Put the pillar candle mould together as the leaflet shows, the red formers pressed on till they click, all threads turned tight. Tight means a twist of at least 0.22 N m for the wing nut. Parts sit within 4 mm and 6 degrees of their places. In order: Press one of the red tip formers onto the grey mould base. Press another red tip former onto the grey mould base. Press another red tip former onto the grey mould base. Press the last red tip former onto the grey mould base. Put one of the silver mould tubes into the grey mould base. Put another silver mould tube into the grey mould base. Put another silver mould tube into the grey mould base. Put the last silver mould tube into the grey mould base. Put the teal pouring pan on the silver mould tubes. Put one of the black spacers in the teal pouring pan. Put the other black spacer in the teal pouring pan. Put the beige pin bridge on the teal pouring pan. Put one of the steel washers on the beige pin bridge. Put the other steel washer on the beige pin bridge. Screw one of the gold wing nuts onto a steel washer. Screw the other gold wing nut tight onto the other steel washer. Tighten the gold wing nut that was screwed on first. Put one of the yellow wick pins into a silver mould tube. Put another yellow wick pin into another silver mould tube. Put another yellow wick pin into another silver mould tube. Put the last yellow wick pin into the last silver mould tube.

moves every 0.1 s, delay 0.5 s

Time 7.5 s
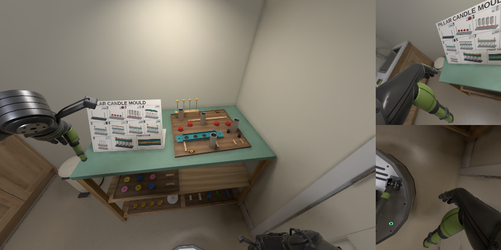C539 R583747254481567428525574562096t515488623i521606624m504606625r487607622l472604602e588623258 L409580317500600500572500431096t515512623i521394624m504394625r487393622l472396602e370540249 E497539

B498510479
R499499499 B497514471
B496517465
B496521458
B496524452
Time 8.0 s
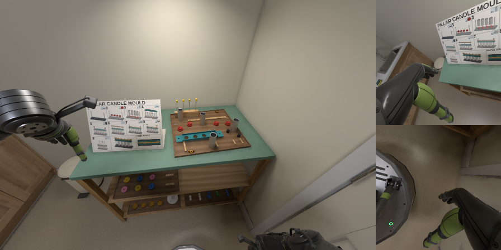C539 R583747254481567428525574562096t515488623i521606624m504606625r487607622l472604602e588623258 L409580317500600500572500431096t515512623i521394624m504394625r487393622l472396602e370540249 E497539

B495527446
B494529441
B494532435
B494534430
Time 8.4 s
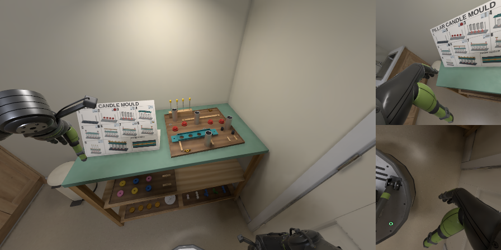C539 R583747254481567428524574562096t515488623i521606624m504606625r487607622l472604602e587623258 L409580317500600500572500431096t515512623i521394624m504394625r487393622l472396602e370540249 E497539

B494536426
B493538424
B493540420
B493541418
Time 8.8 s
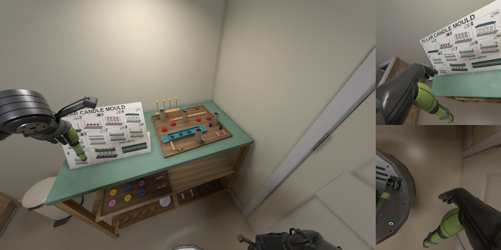C539 R583747254481567428525574562096t515488623i521606624m504606625r487607622l472604602e588623258 L409580317500600500572500431096t515512623i521394624m504394625r487393622l472396602e370540249 E497539

B493541417
B493542415
B493543414
B493542414
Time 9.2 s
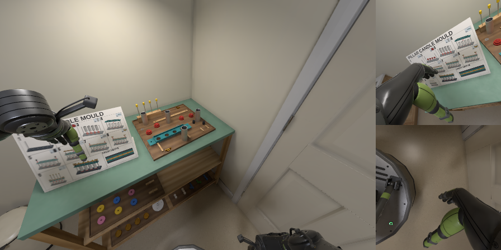C539 R583747254481567428525574562096t515488623i521606624m504606625r487607622l472604602e587623258 L409580317500600500572500431096t515512623i521394624m504394625r487393622l472396602e370540249 E497539

B493542415
B493541417
B493540420
B494539422
